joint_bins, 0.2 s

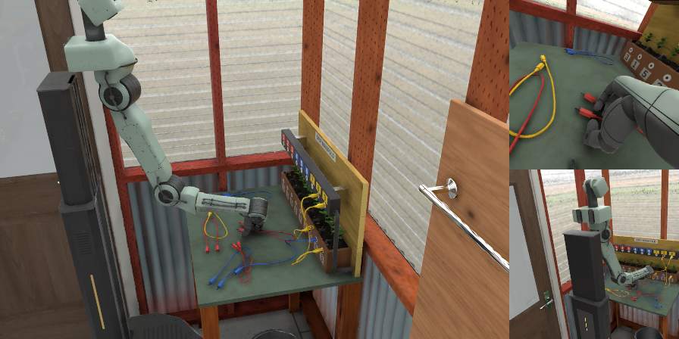R joints 20 14 73 40 -97 -71, 504 -9 -2, -29 17 -94, 51 86 0, 11, tips 22 35 129, 23 78 131, 8 52 89, -14 48 80. Torso joints 785. Base. Camera 235 -1622 1121, 17 88 -45, 98 -20 -2

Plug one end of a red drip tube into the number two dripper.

127 123 134 128 127 130 24 128 128 128 128 128 128 128 128 128 128 128 128 128 128 128 128
